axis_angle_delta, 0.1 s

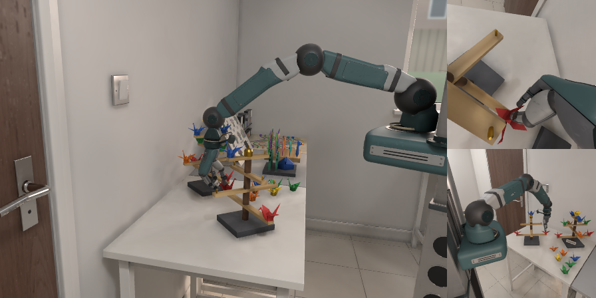R 567 313 105, -24 -52 -82, 38 73 -58, 6, tips 15 31 125, 16 61 126, 7 43 71. Base. Camera -158 1197 506, 61 -76 -23, -77 -64 3

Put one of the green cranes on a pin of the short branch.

gripper: 0.6; thumb: 0.0 0.1 0.0; index: 0.0 0.1 0.0; middle: 0.0 0.0 0.2
base: 0.0 0.0 0.0
